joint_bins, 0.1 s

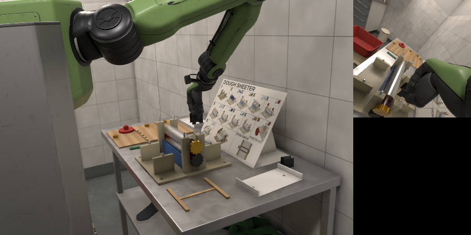R joints -40 118 122 -12 97, 458 -297 226, 12 1 -99, 87 48 11, 19, tips 15 30 124, 21 63 125, 4 63 125, -13 58 122. Torso joints 833. Base. Camera -620 -407 533, 95 16 -28, 15 -99 -6

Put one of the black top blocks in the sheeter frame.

125 134 128 132 130 9 128 128 128 128 128 128 128 128 128 128 128 128 128 128 128 128
